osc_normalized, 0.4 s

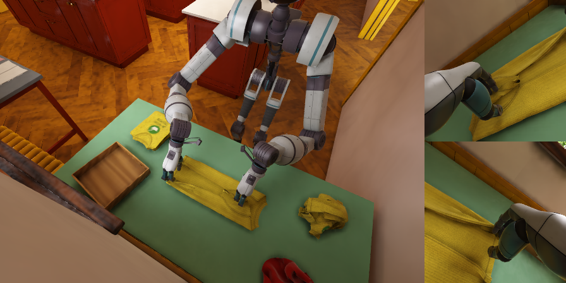R 800 -168 36, 1 0 -100, 100 0 1, 39, tips 22 29 153, 30 87 155, 6 88 154. L 736 174 42, 1 0 -100, -100 -1 -1, 39, tips 21 -28 153, 30 -88 154, 6 -88 154. Base. Camera 1123 200 974, -51 -26 -82, -49 87 2

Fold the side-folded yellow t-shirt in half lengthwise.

[-0.079, -0.001, 0.000, 0.000, 0.000, 0.000, 0.35, 0.000, 0.000, 0.000, 0.000, 0.000, 0.000, 0.000, 0.000, 0.000, -0.068, -0.001, 0.002, 0.000, 0.000, 0.000, 0.34, 0.000, 0.000, 0.000, 0.000, 0.000, 0.000, 0.000, 0.000, 0.000, 0.000, 0.000, 0.000]
